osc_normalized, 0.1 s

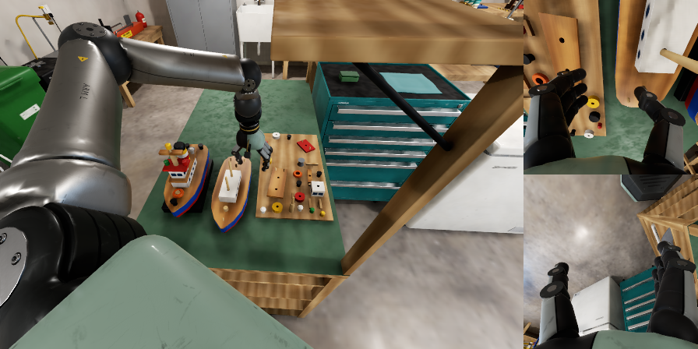R 380 -396 1133, 0 1 -100, 0 100 1, 126, tips 0 -75 145, 23 74 147, 0 74 147, -23 74 147. L 541 354 948, 4 0 -100, -42 91 -2, 71, tips 0 45 145, 23 -44 147, 0 -44 147, -23 -44 147. Base. Head 33 48. Camera 121 42 1466, 56 36 -75, 54 -84 0

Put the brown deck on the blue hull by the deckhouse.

[-0.002, -0.001, 0.000, 0.000, 0.000, 0.000, -1.00, 0.000, 0.000, 0.000, 0.000, 0.000, 0.000, 0.000, 0.000, 0.000, 0.000, 0.000, 0.000, 0.047, -0.123, -0.045, -0.011, 0.032, -0.017, -0.15, 0.000, 0.000, 0.000, 0.000, 0.000, 0.000, 0.000, 0.000, 0.000, 0.000, 0.000, 0.000, 0.000, 0.000, 0.000, 0.000, 0.000]
